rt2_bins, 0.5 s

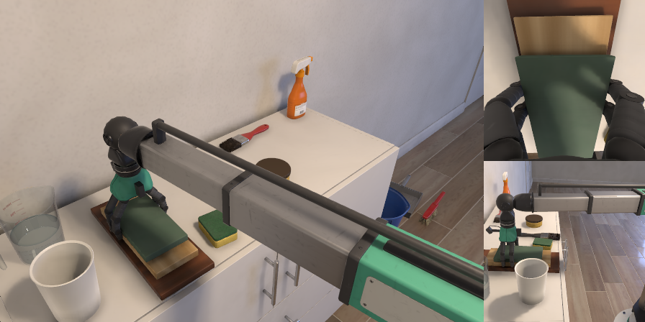R 758 -532 37, 0 1 -100, -72 -69 0, 103, tips 18 -59 148, 18 60 147, -18 60 147, -18 -59 147. Camera 471 187 708, 3 -83 -56, -100 -4 0

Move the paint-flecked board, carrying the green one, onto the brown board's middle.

0 128 128 127 127 128 128 77 128 123 129 128 135 131 128 135 131 128 122 131
